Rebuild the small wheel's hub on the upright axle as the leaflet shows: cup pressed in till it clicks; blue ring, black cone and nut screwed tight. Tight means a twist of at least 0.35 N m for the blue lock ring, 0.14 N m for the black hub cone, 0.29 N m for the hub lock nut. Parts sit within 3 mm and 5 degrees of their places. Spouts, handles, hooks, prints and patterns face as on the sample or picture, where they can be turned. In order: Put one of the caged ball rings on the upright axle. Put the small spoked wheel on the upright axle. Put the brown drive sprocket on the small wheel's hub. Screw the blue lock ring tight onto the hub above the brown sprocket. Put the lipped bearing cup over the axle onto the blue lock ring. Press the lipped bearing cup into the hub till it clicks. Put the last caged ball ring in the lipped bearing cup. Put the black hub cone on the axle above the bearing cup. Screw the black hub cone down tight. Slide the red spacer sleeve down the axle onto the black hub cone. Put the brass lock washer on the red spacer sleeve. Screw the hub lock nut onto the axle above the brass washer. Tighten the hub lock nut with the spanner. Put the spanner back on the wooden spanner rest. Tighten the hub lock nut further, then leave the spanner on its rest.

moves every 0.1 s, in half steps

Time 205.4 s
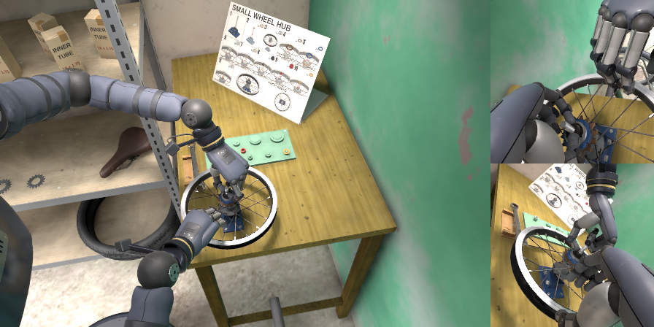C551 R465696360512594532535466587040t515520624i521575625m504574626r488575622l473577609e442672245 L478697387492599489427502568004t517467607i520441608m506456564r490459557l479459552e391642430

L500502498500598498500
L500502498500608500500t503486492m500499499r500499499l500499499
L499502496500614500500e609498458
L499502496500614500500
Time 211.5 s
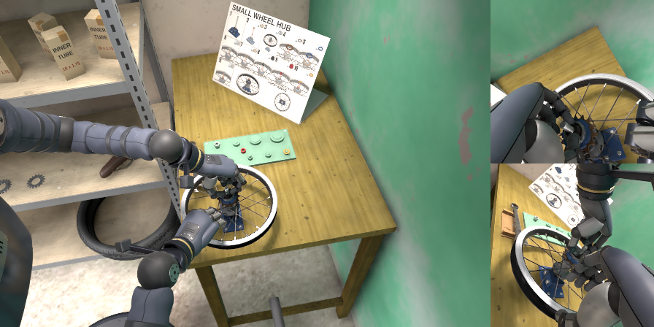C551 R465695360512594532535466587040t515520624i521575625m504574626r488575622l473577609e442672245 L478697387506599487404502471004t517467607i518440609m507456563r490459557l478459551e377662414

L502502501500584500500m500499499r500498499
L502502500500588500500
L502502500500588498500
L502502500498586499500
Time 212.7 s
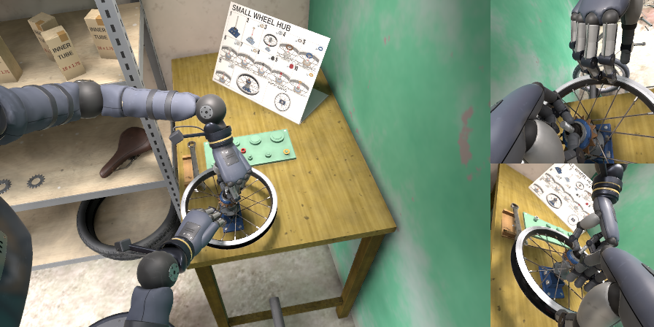C551 R465695360513594532535466587040t515520624i521575625m504574626r488575622l473577609e442672245 L478697387489599491451502587004t517467607i518440609m507455562r490457556l478459551e397647426

L501502498500592500500
L500502498500594500500
L500502498500594500500
L500500498500592500500
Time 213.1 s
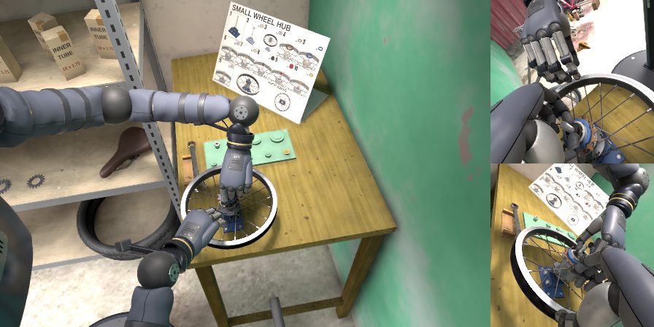C551 R465695360512594532535466587040t515520624i521575625m504574626r488575622l473577609e442672245 L478697387486599501519502598004t517467607i518440609m507455562r490457556l478459551e416646418

L500500498500584500500e567474472
L500500498500568500500e554464485
L500500500500540502500
L500500500
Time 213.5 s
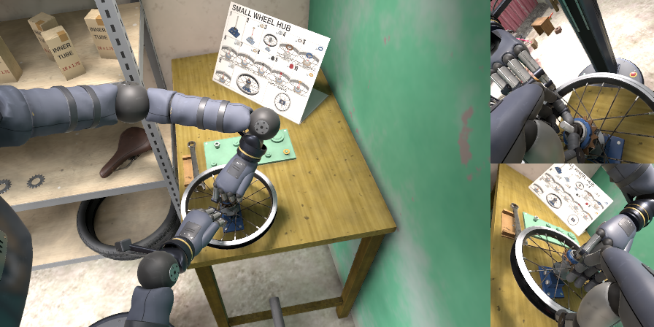C551 R465695360512594532535466587040t515520624i521575625m504574626r488575622l473577609e442672245 L478697387488599507563502578004t517467607i518440609m507455562r490457556l478459551e427641414

hold
hold
Lt502487493i503513493e499492506
L500498500498496500500t501500500i500501500
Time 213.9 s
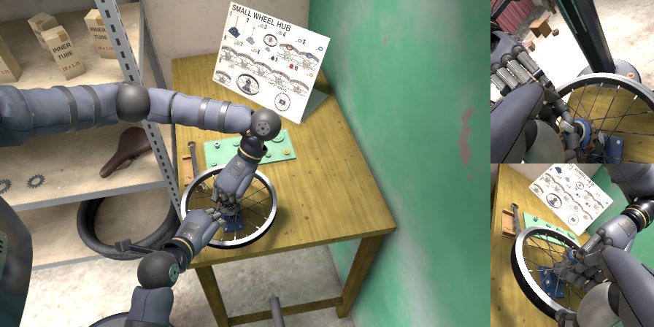C551 R465696360512594532535466587040t515520624i521575625m504574626r488575622l473577609e442672245 L478697387488599507563502577004t517467607i519440609m507455562r490457556l478459551e427640415

L500494500498488500500t500502500i499499500e493486514
L500492500500474500500t500504501i498497500
L500494502500442500500t500504500i499496500
L499500502500412500500t500504499i499494499m500501503r500501502l500501501
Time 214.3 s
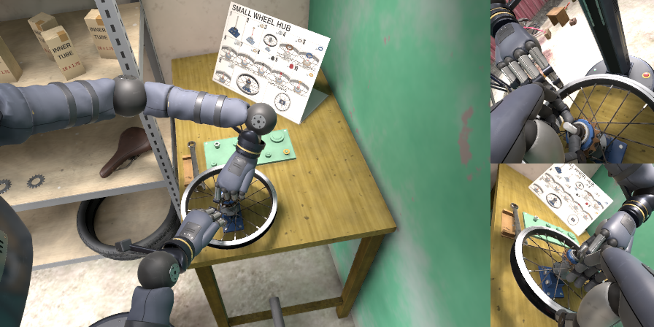C551 R465695360512594532535466587040t515520624i521575625m504574626r488575622l473577609e442672245 L478696386487599504543502590009t517471607i518438609m507455562r490457556l478459551e423639419

L499502502500398500500t500502499i499496499m500501506r500503503l501503503
L499500502498396500500r500501505l500502505
L501498504498396499500t500499500m500500506r500501503
L500500502500398498500m500500506r500500502l500500502
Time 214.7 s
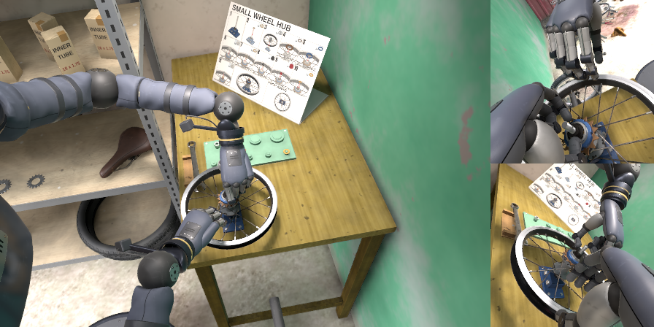C551 R465696360512594532535466587040t515520624i521575625m504574626r488575622l473577609e442672245 L478696387487599493467502594013t517473606i517434608m507456569r490459561l478461555e403640428

L498500500500404500500r500500502l501500502
L499500502500412500500m500500503r500500502
L498500500500418498500r500500502l501500502e444486515
L498500499500420498500r500500502l500500502e448516498
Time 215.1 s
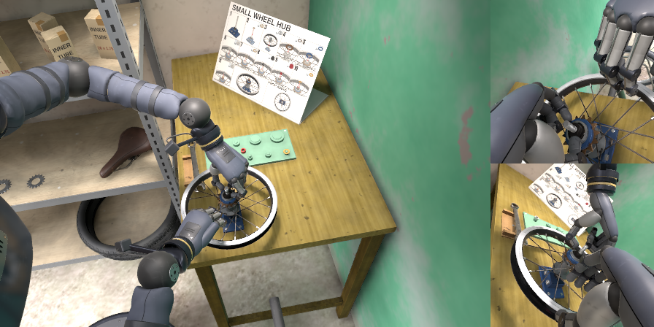C551 R465696360512594532535466587040t515520624i521575625m504574626r488575622l473577609e442672245 L478696387494599487415502553012t517472606i517434608m507456574r490459563l479461558e388636434

L497500497498420500500r500500502e451554474
L499500496498416500500r500500502e452592445
L498500500500408500500e464606424
L499502504502402501500r500501501
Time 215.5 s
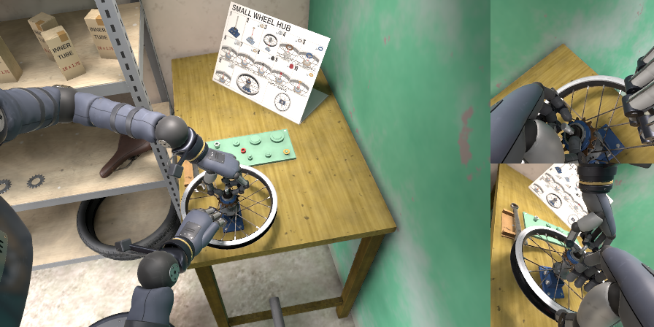C551 R465695360512594532535466587040t515520624i521575625m504574626r488575622l473577609e442672245 L478696386504599485400502492012t517472606i517434608m507456574r490459565l478461559e378652424

L499502504502398501500
L498502500500394502500
L498500499500394502500
L499500496500396502500
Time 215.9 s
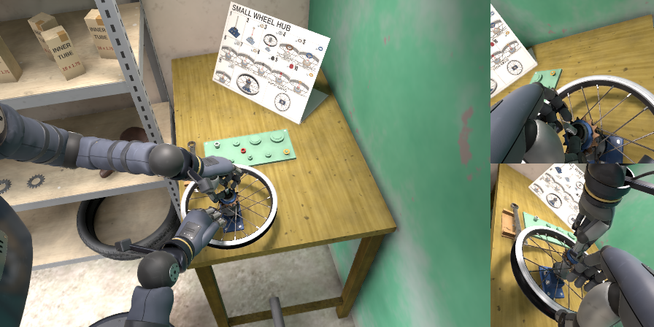C551 R465695360512594532535466587040t515520624i521575625m504574626r488575622l473577609e442672245 L478696388513599491435502424012t517472606i517434608m507456574r490460566l478461559e383671402

L499504494501396504500
L499506494501406504500e577526406
L501508494500420502500e566516411
L499508496500446502500e542512423
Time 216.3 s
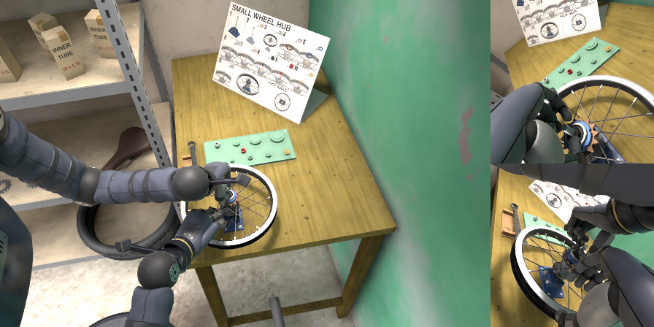C551 R465696360512594532535466587040t515520624i521575625m504574626r488575622l473577609e442672245 L478697388516599502500502400012t517472606i517434608m507456574r490460566l478461559e398678380

Le517506457
L499500496500496502500
hold
hold
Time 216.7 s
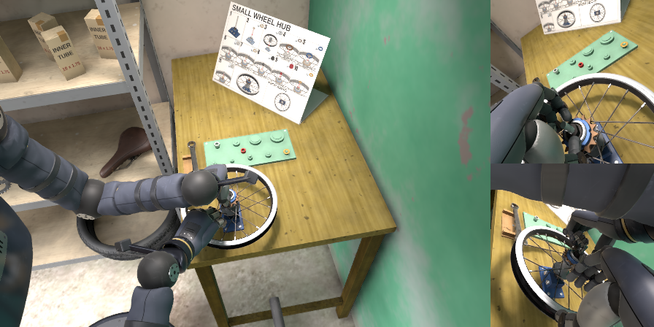C551 R465695360512594532535466587040t515520624i521575625m504574626r488575622l473577609e442672245 L478697387514599503510502401012t517472606i517434608m507456574r490460566l478461559e400679375

hold
Lt500495500i501505500
L500500500500502500500
L500500500500504500500i501505500
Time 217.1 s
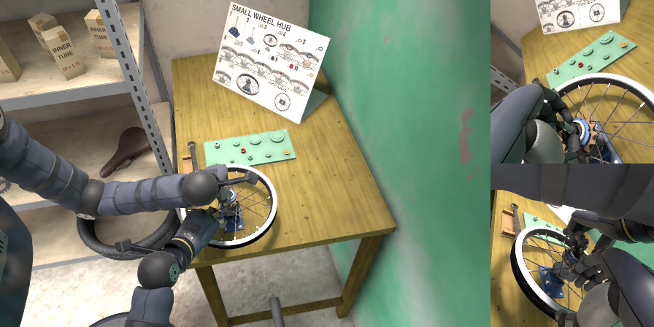C551 R465695360512594532535466587040t515520624i521575625m504574626r488575622l473577609e442672245 L478697387514599503510502400007t517469607i518437608m507456574r490460566l478461559e400679375

L498500500500506500500t500503500i500505500
L499500502500514500500i500505500
L500500502500528500500t501498498i501504498
L500500502500564500500t502486493i503512492m500500497r500499498l501499498
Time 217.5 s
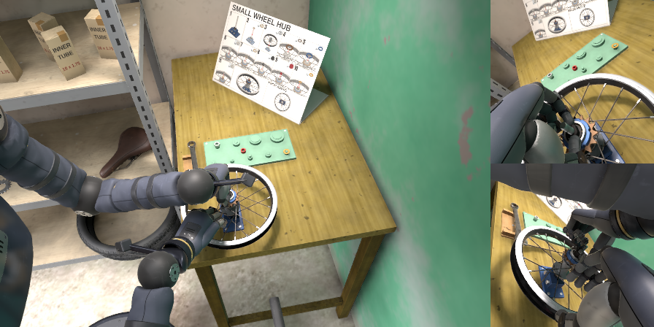C551 R465696360512594532535466587040t515520624i521575625m504574626r488575622l473577609e442672245 L478697388514599502498502400007t518470606i518441608m507456574r490460566l478461559e397679378

L500500500500598500500t502478488i504518486r500500497e424480598
L500500502500612500500t502477486i504521484m500500497r500500497l501500497
L503500503500614500500t503476486i503523483m500500497r500500497l500500498
L500500502500600498500m500500497r500500497l500500498
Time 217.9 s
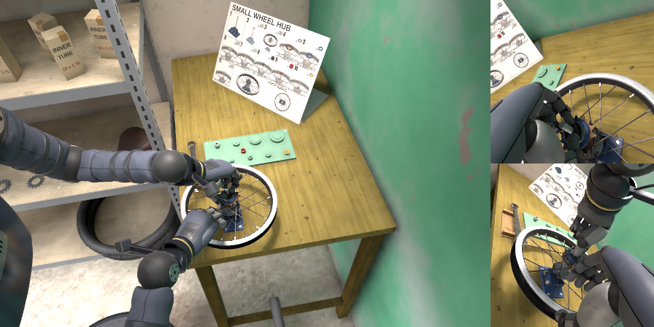C551 R465695360512594532535466587040t515520624i521575625m504574626r488575622l473577609e442672245 L478697387511599491427502432004t517468606i519441608m507456570r490460562l479461556e381672401

L500500502500582498500t504476485m500500497r500500497l500500498e466436594
L500500502500548500500i505524482m500500497r500500497l500499498
hold
Lm500500497r500499497l500499498
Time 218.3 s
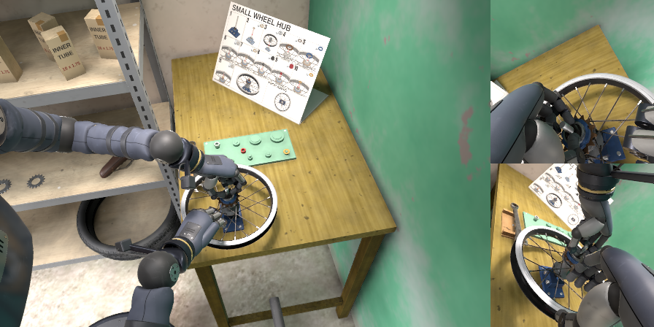C551 R465696360512594532535466587040t515520624i521575625m504574626r488575622l473577609e442672245 L478697387507599487407502465004t517467607i519441609m507456566r490460559l479460553e378663413

L499500502500500498500
hold
Lm500499498r499499499l500499499
L500500502500506500500
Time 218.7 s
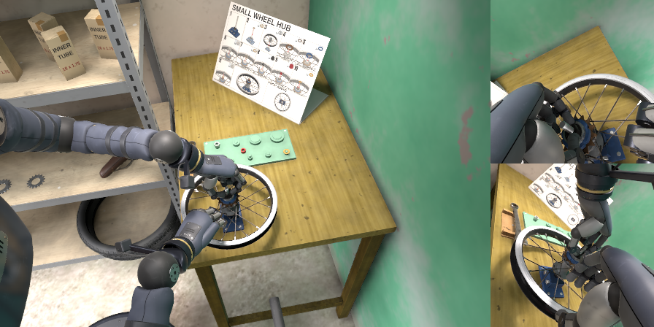C551 R465695360512594532535466587040t515520624i521575625m504574626r488575622l473577609e442672245 L478697387507599487406502465004t517467607i518441609m507456564r490459557l478459552e377663413

L500502502500540500500
L502502501502574500500r500498499
L502502501500588500500
L502502500500588500500
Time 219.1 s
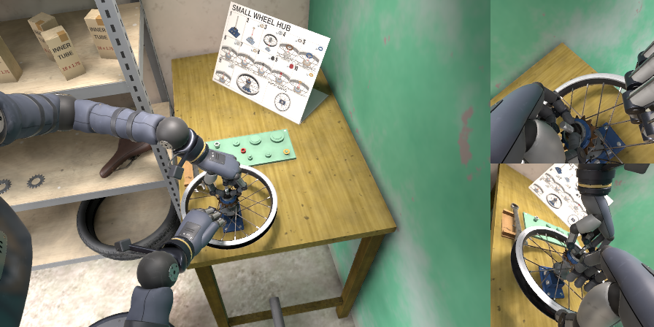C551 R465695360513594532535466587040t515520624i521575625m504574626r488575622l473577609e442672245 L478697387500599486401502510005t519468607i518441609m507455563r490457556l478458551e379651425

L500502500500586500500
L500500498500586498500
L499500496500580498500
L499500496498572500500
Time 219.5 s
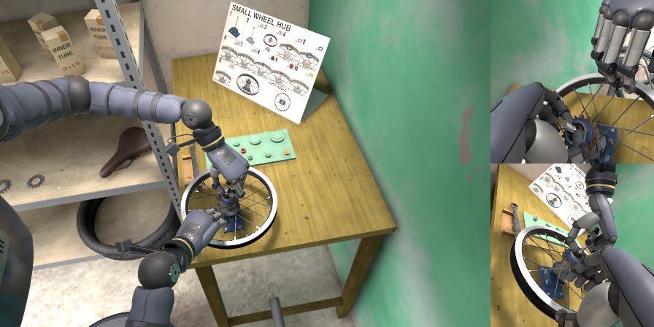C551 R465696360512594532535466587040t515520624i521575625m504574626r488575622l473577609e442672245 L479697387493599489425502567003t525466607i518441609m507455563r490457556l478458551e389645428

L497500497498548500500t495477484
L498498499500520498500
hold
L496500499500502500500t493478483
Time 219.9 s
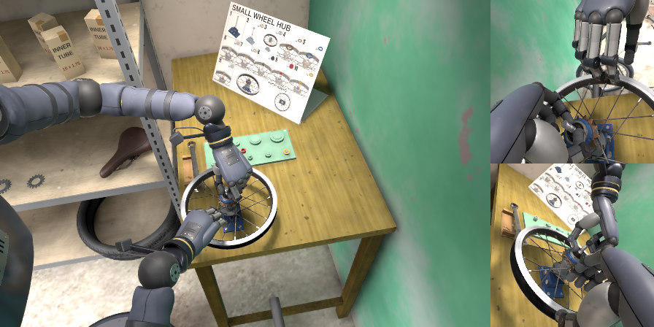C551 R465696360512594532535466587040t515520624i521575625m504574626r488575622l473577609e442672245 L479697387490599490441503581002t526466607i518441609m507455563r490457556l478458551e394646427

hold
L500500500500500500500
hold
hold
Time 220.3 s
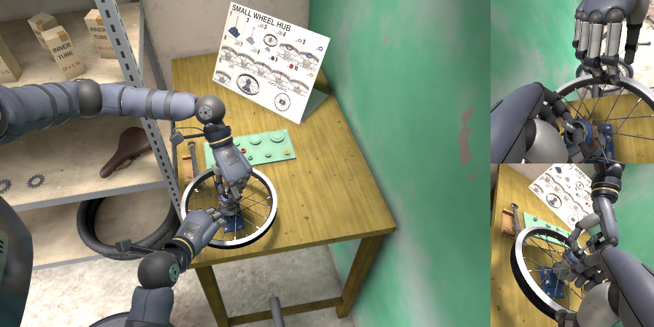C551 R465695360512594532535466587040t515520624i521575625m504574626r488575622l473577609e442672245 L479697387490599489441503581002t526466607i518441609m507455563r490457556l478458551e394646427

hold
Lt492478483i506524481
L498500500t497488493i503514492
L498500500500500500500t500499500i500501500
L496500501500494500500t500502500i500499500
L496500501500484500500t500503500i500497500
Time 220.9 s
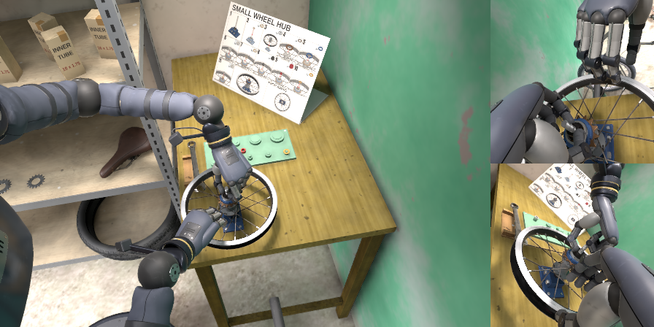C551 R465696360512594532535466587040t515520624i521575625m504574626r488575622l473577609e442672245 L479697387491599489438503578004t526467607i518440609m507455563r490457556l478458551e394646427

L496502501500460500500t500504500i500497499
L498502499500428502500t498507501i499494499m500501503r500501502l500501501e444504505
L498500499500412500500t495504500i499494499m500501507r500504504l501502505e438526488
L498498500500416500500t493502499i499496499m500502507r500501505l500501503
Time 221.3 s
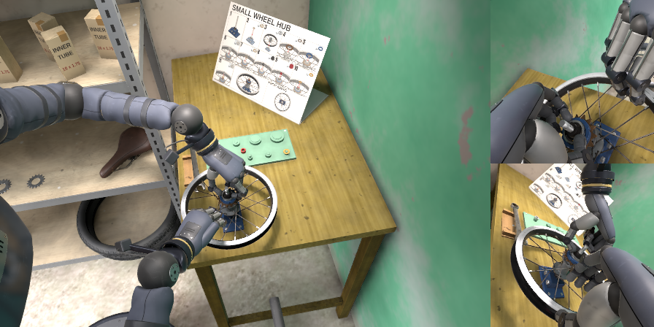C551 R465696360512594532535466587040t515520624i521575625m504574626r488575622l473577609e442672245 L478698387497599486407502536013t523473607i517433608m507456568r490459559l478460554e383648427

L500498500500438500500i500500499m500500506r500501503l501502503
L502498500500470498500t496500499i500501500m500500505r500499504l501502503
hold
Lr500499503l500500502
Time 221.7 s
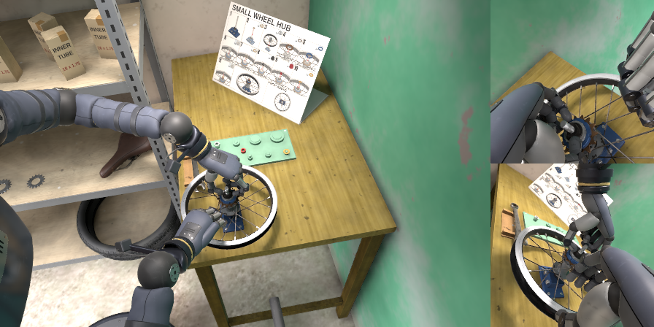C551 R465696360512594532535466587040t515520624i521575625m504574626r488575622l473577609e442672245 L478697387500599485401503516012t518472606i517434608m507457574r490459563l479462558e379651425

L500500500r500500502
Lt500495500i501505500r500501502l500499502
Lr500501502
Li501505500
Lt500501500i500505500
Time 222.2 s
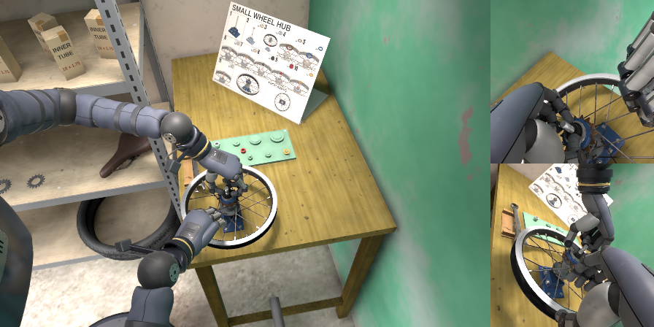C551 R465695360512594532535466587040t515520624i521575625m504574626r488575622l473577609e442672245 L478697387500599485401503516006t518469606i518438608m507457574r490460566l479461560e379651425

L500500500500504500500t500503500i500505500
L500500500500508500500t500495497i501507496m500500499r500500499l500500499
L500500500500516500500t501484492i503514490m500500497r500500497l500500497
L498500500500532500500t503477487i505520484l501500497
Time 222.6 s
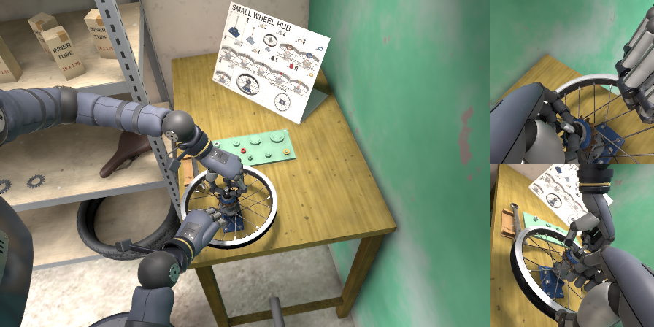C551 R465696360512594532535466587040t515520624i521575625m504574626r488575622l473577609e442672245 L479697387499599485403503523005t518469606i519441608m507457573r490460565l478461558e380650426

L500500498500544500500m500500497r500500497
L499500496500548500500t501476485i504524483m500500497r500500497l501499498
L500500498500548500500m500500497r500500497l501500498
L499502496500548500500m500500497r500500497l500500498
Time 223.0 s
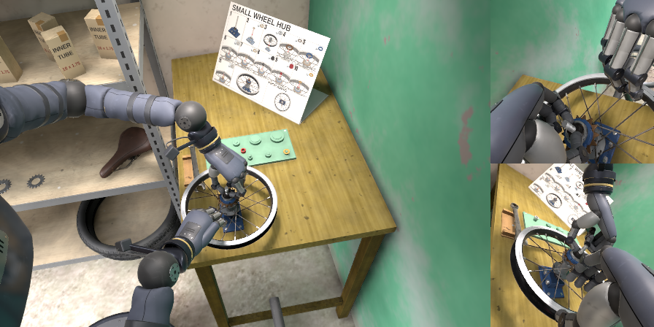C551 R465696360512594532535466587040t515520624i521575625m504574626r488575622l473577609e442672245 L479697387494599487416502554004t522468607i518441608m507457569r490460561l479460555e386647428

L497502497500550500500m500500497r500500497l500500498
L497502495500550500500
L497502495500546500500t497477484m500500497r500499497l500499498
L495502495500540500500
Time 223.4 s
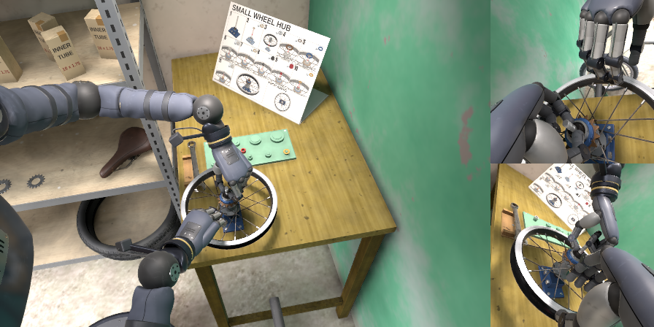C551 R465696360512594532535466587040t515520624i521575625m504574626r488575622l473577609e442672245 L479697387490599489440503580003t524467607i518441608m507457565r490459558l479460553e394648426

L495502495500530500500
Lm500499499r499499499l500499499
hold
L493502497
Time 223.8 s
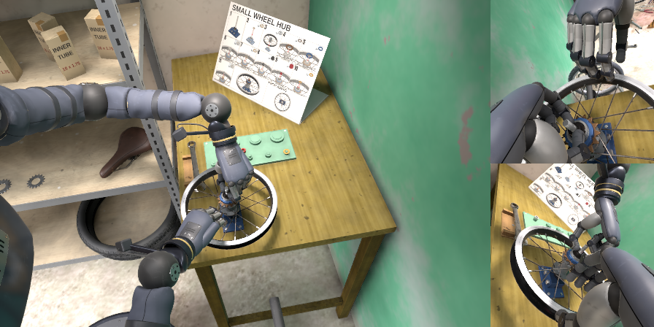C551 R465696360512594532535466587040t515520624i521575625m504574626r488575622l473577609e442672245 L479697387489599490451503587003t524467607i518441609m507456563r490458556l478459551e397648425

Lt494477483m500499499r500498499
L493502497502502500500e497516488
Le497540470
L495502497e500554455
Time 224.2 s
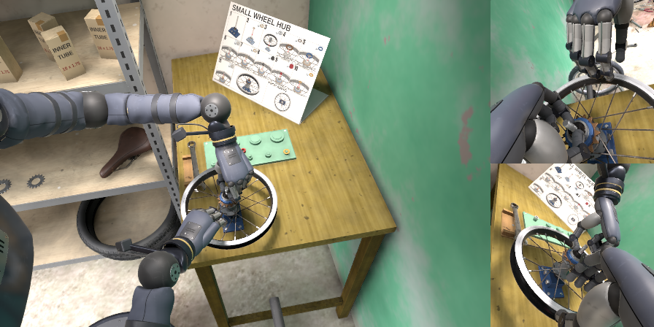C551 R465696360512594532535466587040t515520624i521575625m504574626r488575622l473577609e442672245 L479697387490599491451503587003t524466607i518441609m507455562r490457556l478458551e397652422

Le502558446
Le506556439
Le511554434
Le515550431
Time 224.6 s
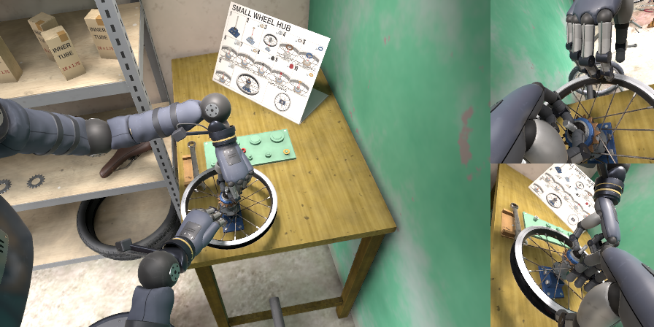C551 R465696360512594532535466587040t515520624i521575625m504574626r488575622l473577609e442672245 L479697387490599491451503587003t524466607i518441609m507455562r490457556l478458551e398664410

Le520544428
Lt493477482i506524481e524538425
Le528532424
Le531526423
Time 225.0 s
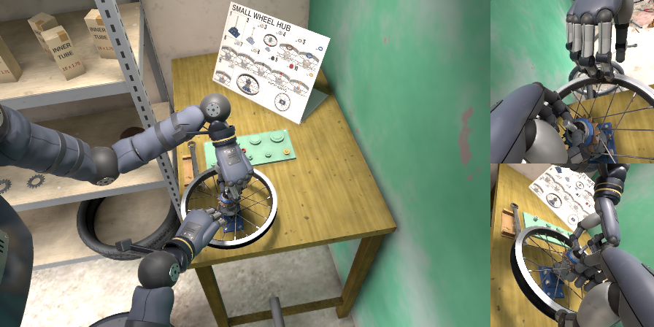C551 R465696360512594532535466587040t515520624i521575625m504574626r488575622l473577609e442672245 L479697387490599491451503587003t524466607i518441609m507455562r490457556l478458551e403672394

Le534518424
Le537512428
L493504497e527506449
hold
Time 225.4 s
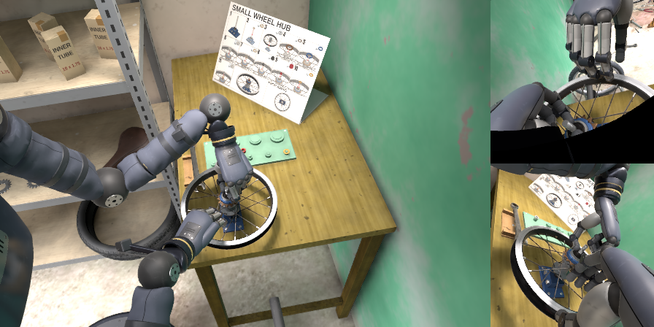C551 R465696360512594532535466587040t515520624i521575625m504574626r488575622l473577609e442672245 L479697387490599491451503587004t523467607i518441609m507455562r490457556l478458551e410675380

Lt492477483
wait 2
L500500500500500500500
hold
L500500500
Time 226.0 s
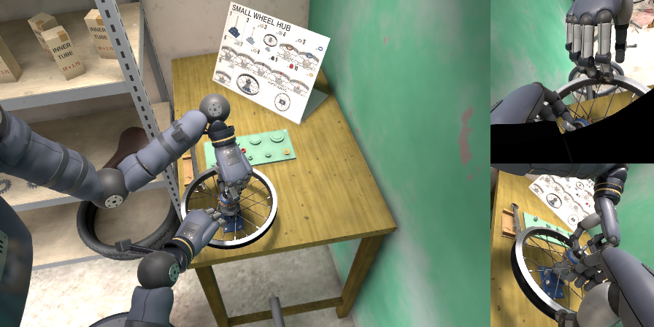C551 R465696360512594532535466587040t515520624i521575625m504574626r488575622l473577609e442672245 L479697387490599491451503587004t522467607i518441609m507455562r490457556l478458551e411675379

hold
Lt495480485i505522484
Lt497491495i502510495
L498502499500502502500t500501500i500499500e494500512
Lt500502500i500498500e493500514
Lt500503500i499496500
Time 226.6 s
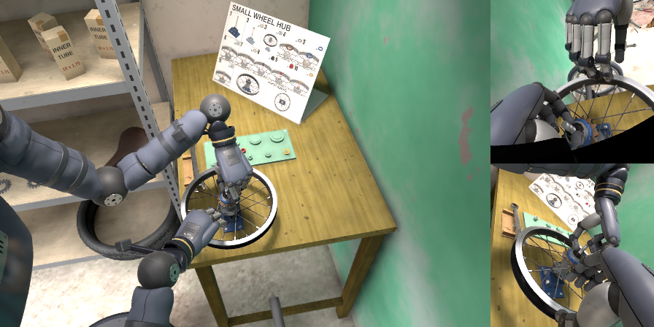C551 R465696360512594532535466587040t515520624i521575625m504574626r488575622l473577609e442672245 L479697387489599491451502587005t523468607i518440609m507455562r490457556l478458551e410675381

L498502500t500504500i500496500
Lt497506500i499494500m500501504r500502504l500501501
Lt496503499i499496499m500502507r500501503l501502505
Li500498499m500501508r500502507l500501504
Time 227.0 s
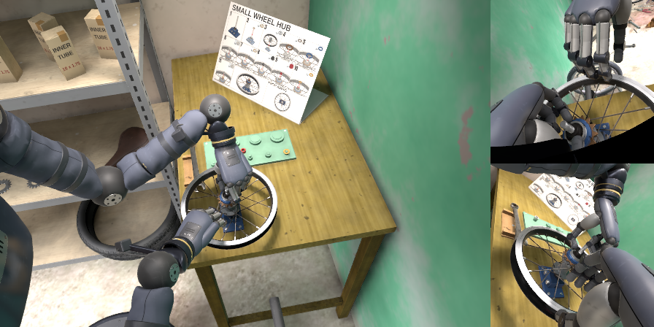C551 R465695360512594532535466587040t515520624i521575625m504574626r488575622l473577609e442672245 L478697387489599491452503588013t520473607i517434609m507456566r490458558l478460553e410675381

Lt498499499m500500506r500501504l500501502
Lt498500500m499500505r500500503l500500502
Lt499500500r500500502
L500498500t499500500m500500502r500500502e494498512
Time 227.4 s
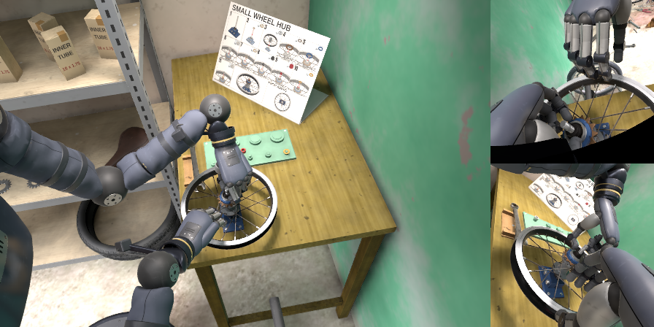C551 R465695360512594532535466587040t515520624i521575625m504574626r488575622l473577609e442672245 L478697387489599491452503588013t518473606i518434608m506457573r490459563l478460556e410675381

L508480508500498500500r500500502l500500502e497490531
L519460522502492500500r500500502e503482549
L518468535502480500500e492484553
L508492545502468500500r500501501l501500501e468490548
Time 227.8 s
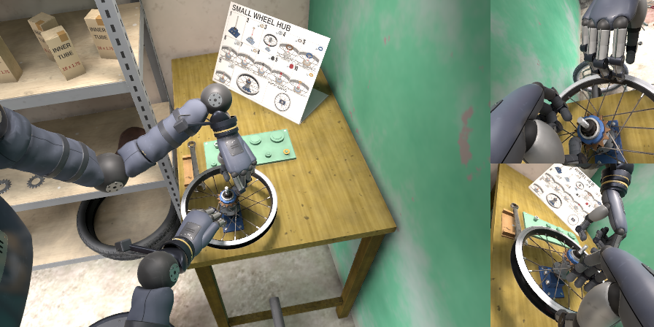C551 R465696360512594532535466587040t515520624i521575625m504574626r488575622l473577609e442672245 L481691391490599492445501584013t517473606i518434608m506456574r490459566l478460558e409672390

L501510549503464497500e453496544
L499514548503462497500e454500533
L499516548504462499500
L499518548504462499500
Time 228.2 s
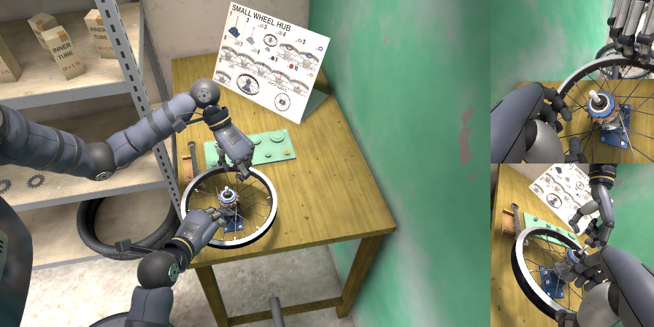C551 R465696360512594532535466587040t515520624i521575625m504574626r488575622l473577609e442672245 L482694402493599491424500565013t517473606i518434608m506456574r490460566l479460559e400671397

L499518548503462497500
L499516548505464497500
L499516548506464499500
L501516547504462499500
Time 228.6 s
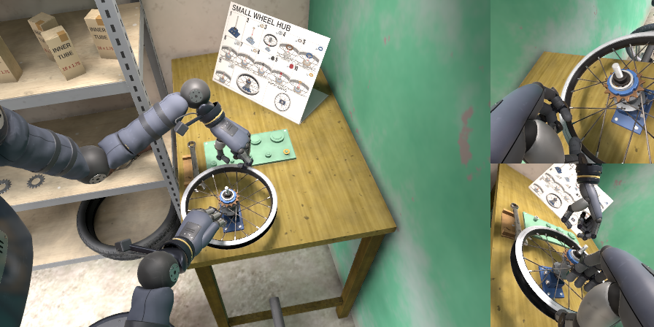C551 R465695360512594532535466587040t515520624i521575625m504574626r488575622l473577609e442672245 L482698413497600493409500541013t517473606i518434608m506456574r490460566l479460559e395673396

L500518545504462499500
L498518546506464499500
L499516548506464499500
L499516548504462499500e498508482
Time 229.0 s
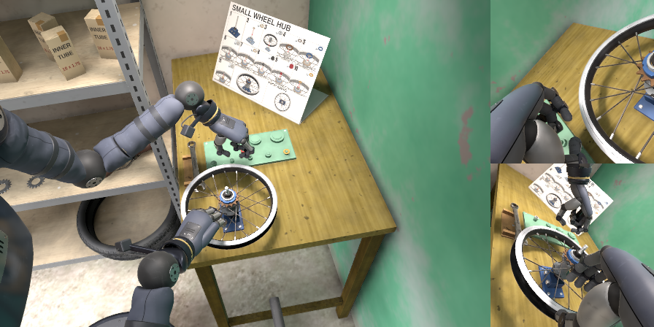C551 R465695360512594532535466587040t515520624i521575625m504574626r488575622l473577609e442672245 L482702423499600495401500513013t517473606i518434608m506456574r490460566l479460559e393675394

L501516547504462499500e501508479
L500516545506462499500
L500516545506462499500
L498518546506464499500
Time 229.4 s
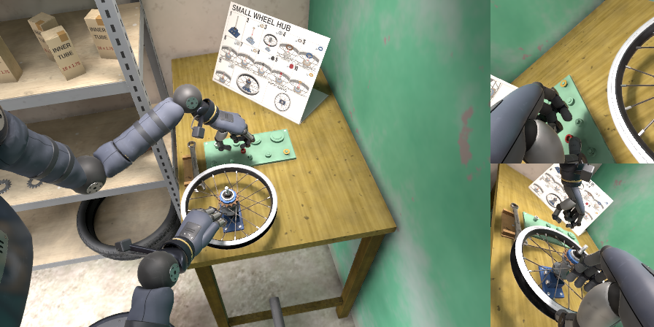C551 R465695360512594532535466587040t515520624i521575625m504574626r488575622l473577609e442672245 L482706434501600498401501484013t517473606i518434608m506456574r490460566l479460559e394676390

L500518543504466499500
L503520540504470499500
L507526529504478499500
L507534515502490500500
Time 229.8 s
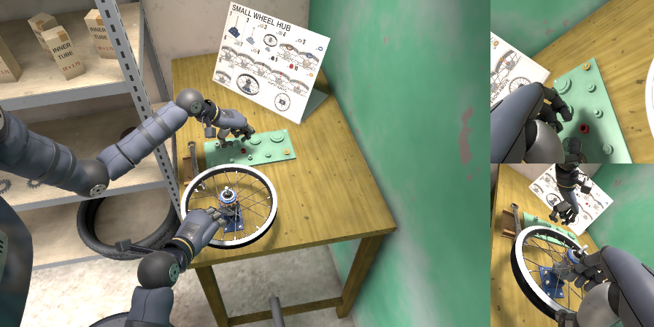C551 R465696360512594532535466587040t515520624i521575625m504574626r488575622l473577609e442672245 L482711443502600501407502462013t517473606i518434608m506456574r490460566l479460559e396676388

L505524505
L502508501
hold
hold
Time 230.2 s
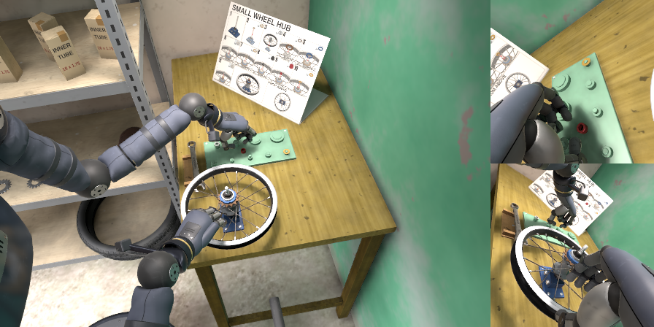C551 R465695360512594532535466587040t515520624i521575625m504574626r488575622l473577609e442672245 L483714443502600501408502461013t517473606i518434608m506456574r490460566l479460559e397676388

L507512504500498500500
L514526507500496500500
L513530505
L509528504
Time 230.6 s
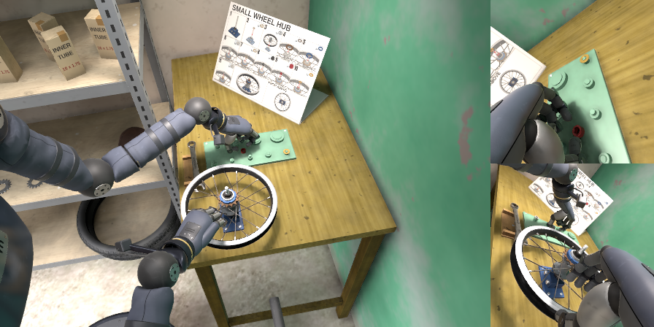C551 R465696360512594532535466587040t515520624i521575625m504574626r488575622l473577609e442672245 L486719445502600501408502460013t517473606i518434608m506456574r490460566l479460559e399676388

L505524503
L500520502
L500510500
hold
